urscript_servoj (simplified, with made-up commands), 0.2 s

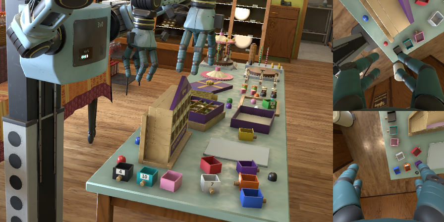R joints 131 26 -119 67 -54 98 123, 537 -189 372, 0 0 -100, 0 100 0, 112, tips 19 -66 131, 19 66 131, -19 66 131, -19 -66 131. L joints 119 7 -92 100 -61 85 62, 328 -71 286, -2 -4 -100, 87 -49 0, 35, tips 19 25 131, 19 -26 131, -19 -26 131, -19 26 131. Torso joints 740. Base. Camera 847 -1156 582, -34 88 -32, 92 39 9
right: servoj([2.2914, 0.4548, -2.0774, 1.1630, -0.9366, 1.7044, 2.1549])
right: rq_move(0)
right: set_thumb([0.019, -0.066, 0.131])
right: set_index([0.019, 0.066, 0.131])
right: set_middle([-0.019, 0.066, 0.131])
right: set_ring([-0.019, -0.066, 0.131])
left: servoj([2.0730, 0.1257, -1.6049, 1.7474, -1.0621, 1.4798, 1.0866])
left: rq_move(175)
left: set_thumb([0.019, 0.025, 0.131])
left: set_index([0.019, -0.026, 0.131])
left: set_middle([-0.019, -0.026, 0.131])
left: set_ring([-0.019, 0.026, 0.131])
set_torso([0.740])
set_base([0.000, 0.000, 0.0000])

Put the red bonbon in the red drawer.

right: servoj([2.2903, 0.4538, -2.0772, 1.1611, -0.9365, 1.7039, 2.1542])
left: servoj([2.0524, -0.0248, -1.6888, 1.7587, -1.1059, 1.3063, 1.4472])
left: rq_move(172)
left: set_thumb([0.019, 0.026, 0.131])
left: set_index([0.019, -0.027, 0.131])
left: set_middle([-0.019, -0.027, 0.131])
